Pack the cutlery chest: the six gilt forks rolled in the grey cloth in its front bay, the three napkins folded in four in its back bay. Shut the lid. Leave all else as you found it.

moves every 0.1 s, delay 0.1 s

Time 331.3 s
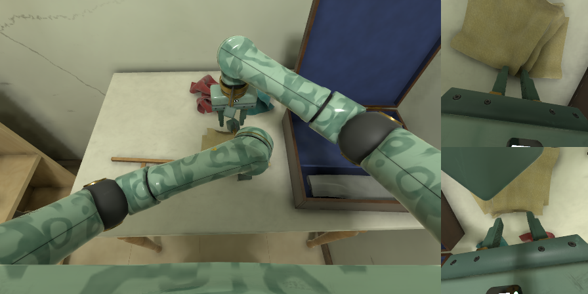C558 R510624345500600500400500492047e565576298 L514640316497595530600500508025e448599278 E500558

R500499500 L499498500500500500505
R500499499500500500496 L498488499e498498504
L497477498
R500500500500500500496 L496472499
L496474499
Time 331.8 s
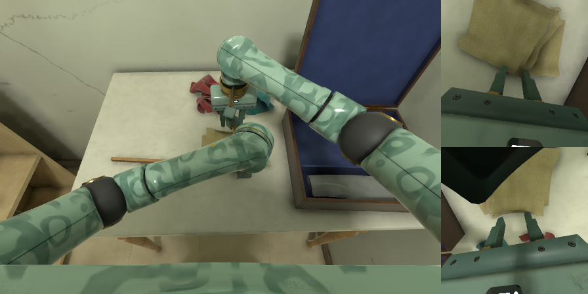C558 R510624345500600500400500492039e565576298 L513635315497595530600500508030e447598278 E500558

R500499500500500500496 L498484499
hold
L500499500
hold
R501500499500501500496 L499500500499501500496
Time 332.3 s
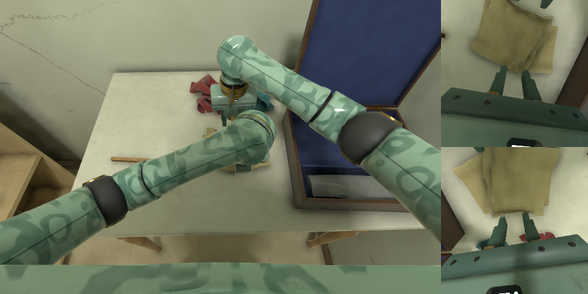C558 R510624345500600500400500492031e565575298 L512628315497595530600500508030e448598279 E500558

R505500500500505500500 L493500500497505500500
R509500502500509500497 L487499501496510501500
R510500503500511500500 L484499502495513502500
R510500502500512500500 L484500503494513502500
R511500502500512500500 L484500504494513502500
